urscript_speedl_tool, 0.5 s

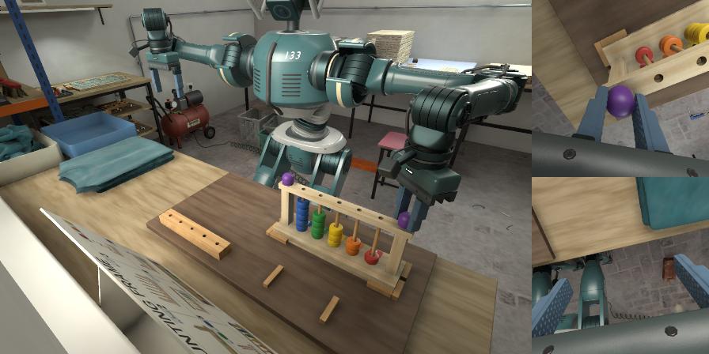R -330 248 969, 0 100 0, -79 0 61, 110. L 252 351 412, 0 100 -1, -26 1 97, 27. Base. Camera 530, -1 52 85, 100 3 0

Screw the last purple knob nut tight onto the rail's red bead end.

speedl(in_tool([0.000, 0.000, 0.000, 0.00, 0.00, 0.00]), a=5) # right
rq_move(0) # right
speedl(in_tool([-0.001, -0.008, 0.000, 0.00, 0.00, 0.00]), a=5) # left
rq_move(206) # left
set_base([0.000, 0.000, 0.000])
